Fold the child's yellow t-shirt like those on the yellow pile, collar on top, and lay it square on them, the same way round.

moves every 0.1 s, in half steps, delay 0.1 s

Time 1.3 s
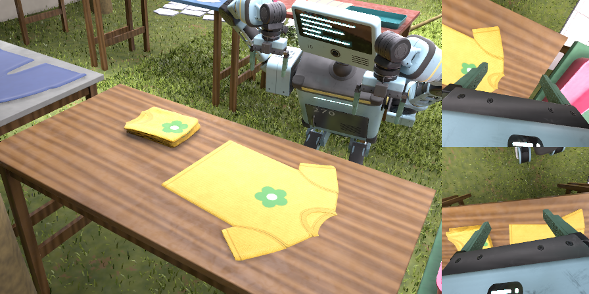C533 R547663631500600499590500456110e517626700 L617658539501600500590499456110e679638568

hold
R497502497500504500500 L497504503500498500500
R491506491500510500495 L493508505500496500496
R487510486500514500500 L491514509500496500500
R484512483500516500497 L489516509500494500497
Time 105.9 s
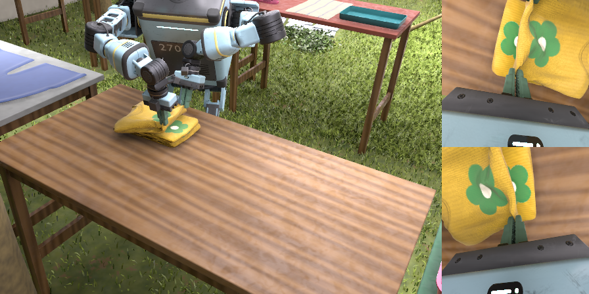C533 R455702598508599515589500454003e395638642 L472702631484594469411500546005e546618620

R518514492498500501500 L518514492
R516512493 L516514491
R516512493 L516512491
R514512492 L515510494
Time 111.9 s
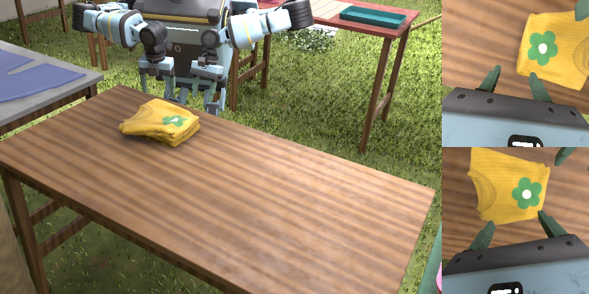C533 R447673611502600507599500486098e381620647 L488686622485596474415501552060e570610634

R457488545496474502503 L514484492505506496504
R455496546496472500500e445490524 L514484492505504496500
R455500546496472500500 L515482494505504498500e517508510
R454504549496470500500 L515482494504506498500
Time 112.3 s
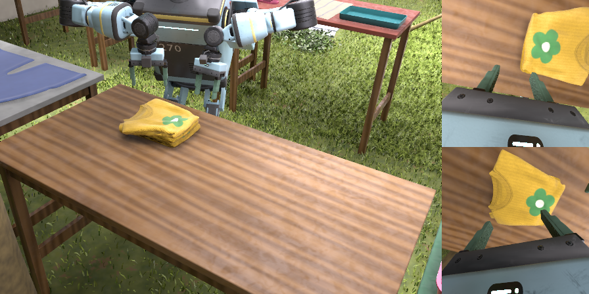C533 R438672621500600504600500507101e368618653 L491682620487597478417501555064e574611636

R456508548496470500503 L516484493505506496500
R456510548495470498500 L514482492505506496503
R456514548495468498500 L514484492505504498500
R458518547495468498500 L515486494504504498500
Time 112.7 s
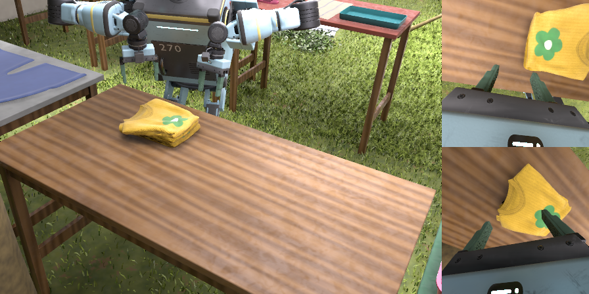C533 R428674632501600499595500530104e356620660 L495678618488598482419501559067e577611638

R461520546494468496500e448510541 L515486494503504497500
R460524544494468496500 L514484492503506497500
R460526542495468498503 L510486493505506498500e508508503
R463528540497470497500 L511488495505504498503
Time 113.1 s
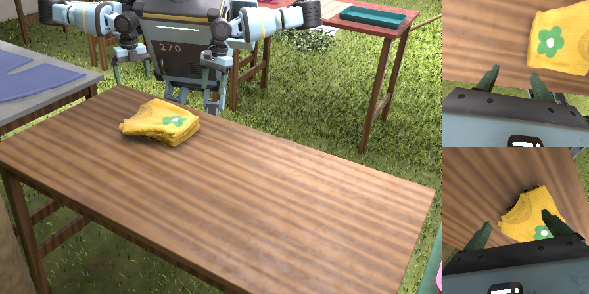C533 R419679642504600495585499552107e344624669 L497675617489598486422500562067e579612639

R467528539496472495500 L511488495
R470530535496472495500 L511488495501502497500
R471530533495474498500 L509490496503504497500
R474528529497478497500 L507492495
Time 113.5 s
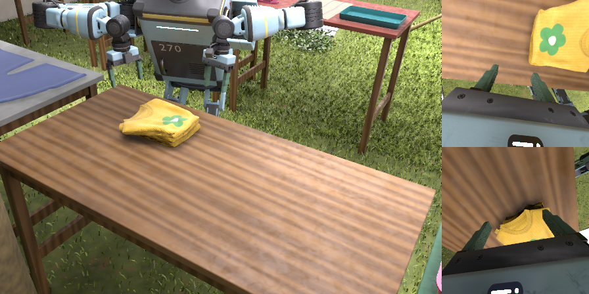C533 R413686649508599493572499569107e335630679 L500673616491599488423500564070e580612640

R477528528497480497503 L507494495502502499500
R480526524497482499500 L505494498
R485522520497484499500 L504496498502502499500
R490512511
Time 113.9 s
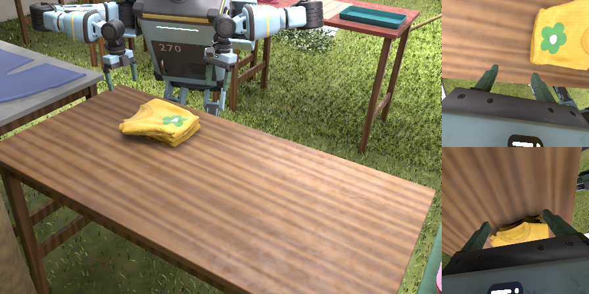C533 R408691655511599492562500579110e330634687 L501671615491599489424500565070e581612640

hold
R500500500500500500500 L500500500
hold
R500500500
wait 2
R498500495504504498497 L490500502500504500500
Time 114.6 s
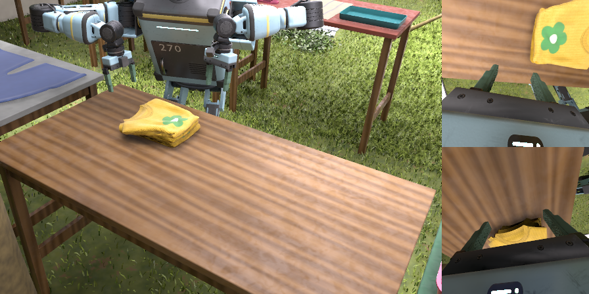C533 R408692655511599492561500579110e330634688 L501671615491599490424500565070e580612640

R494500492505506498494 L480500504501508497500
R491500491505508498500e496492506 L474502505501512497500
R491500489507510497495e496494506 L470502507501514497497
R492500486508512494500 L468502507501514497500
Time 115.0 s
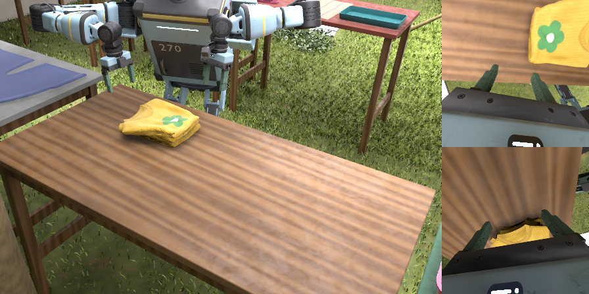C533 R406692653512599495565496576099e329634689 L496672616492599491429501570070e575610637

R491502484508514494494 L464502507501516497500
R491502484508514494500 L461504506503518497500
R491502484508514494494 L459504507503518497497
R488502483510516493500 L456506509503520497500
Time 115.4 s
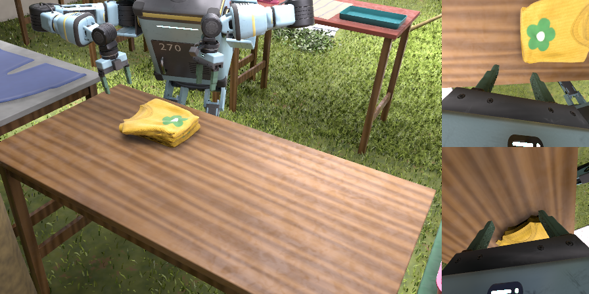C533 R404692650516599500572488569087e329635690 L489672618494600493438501579063e567609632

R487502482510518493493 L454506509501522497500
R489504481509520491500 L452510510501522497500
R491504480509520491493 L451510508501522497496e448494481
R491504480511520491500 L451512508503524497500
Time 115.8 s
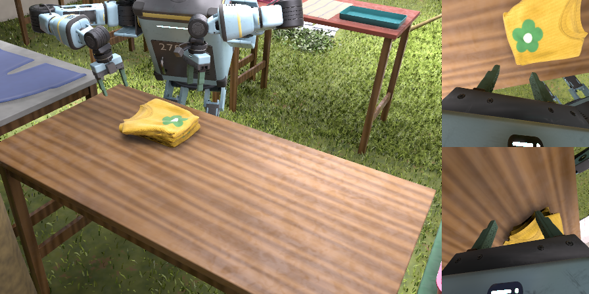C533 R402693646523597504580479557074e328637691 L478674620495600495452502588060e556608627

R491504480510522489493 L449512509503524497500
R490506478510522487500 L449514509501526497500
R492506477509522490492e496502506 L450516511501526497496
R493506479509524490500e498500505 L449518509501526497500
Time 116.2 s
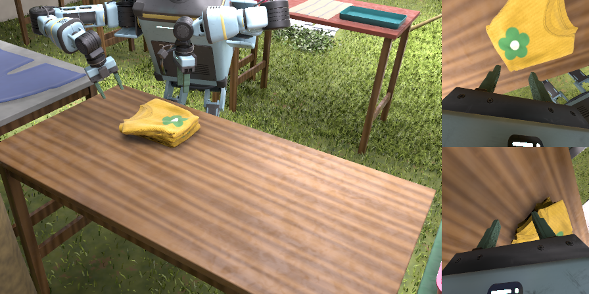C533 R400694642532594508585468541060e328638692 L468677622497600498469501595056e544609623

R493506479510524487492 L449520509501526497500
R493508479510524487500 L449520509502526499500
R494508481508524488492 L452522510502524499496
R496506480508524488500 L454520509499524498500
